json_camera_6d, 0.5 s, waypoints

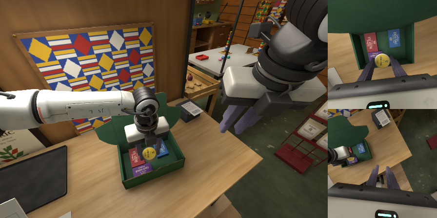R 169 47 333, 2 57 82, 99 7 -8, 26. L -56 172 509, -3 74 68, 93 -23 29, 54. Base. Camera 1361, 0 -76 -64
{"right": {"position": [0.169, 0.047, 0.333], "rotation": [0.106, -0.815, 0.570, 0.994, 0.073, -0.080], "gripper": 0.026}, "left": {"position": [-0.056, 0.172, 0.509], "rotation": [-0.365, -0.637, 0.679, 0.931, -0.226, 0.288], "gripper": 0.054}, "base": [0.000, 0.000, 0.000]}

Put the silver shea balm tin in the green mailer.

{"right": {"position": [0.169, 0.047, 0.334], "rotation": [0.106, -0.815, 0.570, 0.994, 0.074, -0.079], "gripper": 0.026}, "left": {"position": [0.010, 0.169, 0.534], "rotation": [-0.358, -0.642, 0.678, 0.934, -0.230, 0.274], "gripper": 0.049}, "base": [0.000, 0.000, 0.000]}
